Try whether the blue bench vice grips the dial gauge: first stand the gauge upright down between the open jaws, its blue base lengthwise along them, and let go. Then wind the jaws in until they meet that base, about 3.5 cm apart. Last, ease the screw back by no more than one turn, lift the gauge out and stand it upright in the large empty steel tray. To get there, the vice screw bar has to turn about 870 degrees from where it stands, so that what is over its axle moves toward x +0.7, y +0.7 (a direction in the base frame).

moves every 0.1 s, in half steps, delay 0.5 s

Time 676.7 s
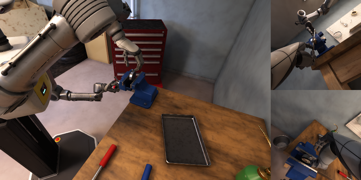C541 R499594407500600501589500454043t514521634i525581636m506580636r489581631e472518335 L478661426586524456478597510000t527415602i522364621m506456570r489459563e346678445

L529424546i507498500e555496595
L540450567i506491498e557490587
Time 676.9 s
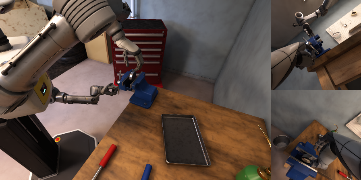C541 R499594407500600501589500454043t514521634i525581636m506580636r489581631e472518335 L474659418586525456477597509000t527415602i517375628m506456570r489459563e342677439

R501500497 L547488582i504487497e547492560
L545524583i501486497e534496528
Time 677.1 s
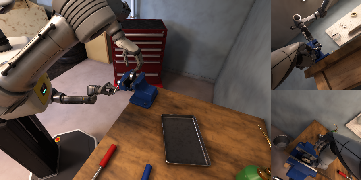C541 R498594407500600501589500454043t514521634i525581636m506580636r489581631e472518335 L472651413586525456477597509000t527415602i522392634m506456570r489459563e340677440

L536558569i496485496e520502494
L523584547i492490498e505506471
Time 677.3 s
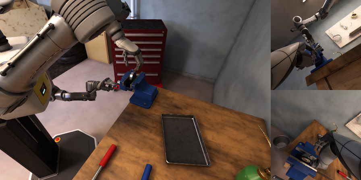C541 R498593407500600501589500454043t514521634i525581636m506580636r489581631e472518335 L472642414586525456477597511000t527415602i529401636m506456570r489459563e343677448

L506598513i489497500e492510450
L491594486i489503503e484510441
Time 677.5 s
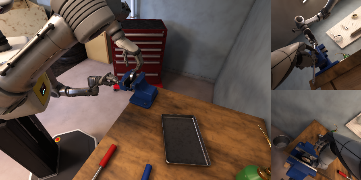C541 R498593407500600501589500454043t514521634i525581636m506580636r489581631e472518335 L475637419586525455478597512000t527415602i534403636m506456570r489459563e349676457

L486572471i491506504e481506448
R499498498 L485544469i493511506e485502465
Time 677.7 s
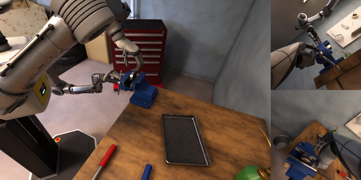C541 R498594406500600501589500454043t514521634i525581636m506580636r489581631e472518335 L481638428586524455480597513000t527415602i544388632m506456570r489459563e353676460

L491520478i496512506e492502484
Li498511505e497500495
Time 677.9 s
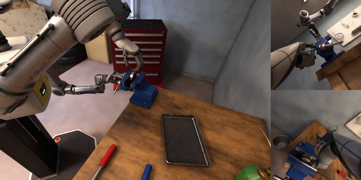C541 R499594406500600501589500454043t514521634i525581636m506580636r489581631e472518335 L483644432586524455480597513000t527415602i545376627m506456570r489459563e354676458

Li499510504
Li500510504
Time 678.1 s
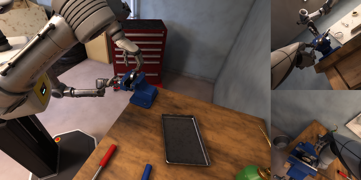C541 R498594407500600501589500455043t514521634i525581636m506580636r489581631e472518335 L483655432586524455479597511000t527415602i535364622m506456570r489459563e352677452

L500494504i502510504
L510468524i503510504
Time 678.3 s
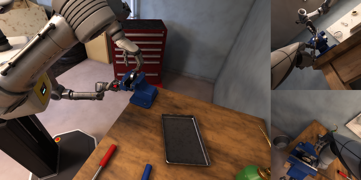C541 R499594407500600501589500454043t514521634i525581636m506580636r489581631e472518335 L482659430586524456479597511000t527415602i530367624m506456570r489459563e350678448

L517438539503502501500i502507503
L511416529i503497499
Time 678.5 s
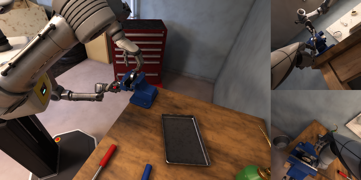C541 R499594407500600501589500454043t514521634i525581636m506580636r489581631e472518335 L481661428586524456478597511000t527415602i527375628m506456570r489459563e350678447

L498410504i502493498
L483414473i502493497
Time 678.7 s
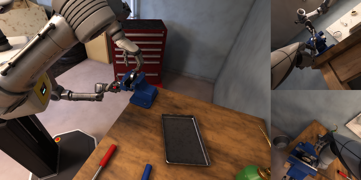C541 R499594407500600501589500454043t514521634i525581636m506580636r489581631e472518335 L481661428586525456478597511000t527415602i526379630m506456570r489459563e350678447

L471430447
L464458428
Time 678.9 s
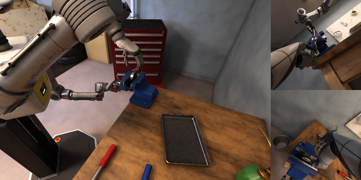C541 R499594407500600501589500454043t514521634i525581636m506580636r489581631e472518335 L482659430586525456478597511000t527415602i528387633m506456570r489459563e351677450

L460488421i500499500
L459522424
